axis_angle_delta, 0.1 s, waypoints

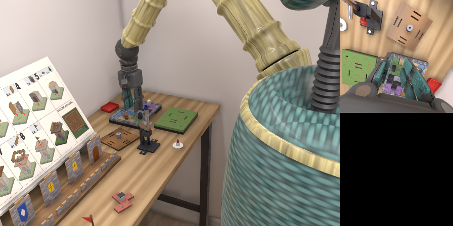R 737 -478 928, -3 0 -100, 100 -1 -3, 32. Base. Camera 44 556 1574, 40 -78 -49, -90 -44 -3

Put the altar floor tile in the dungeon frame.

position: -0.8 7.6 3.1; rotation: 0.01 -0.04 -1.00 3.5; gripper: 3.1
base: 0.0 0.0 0.0
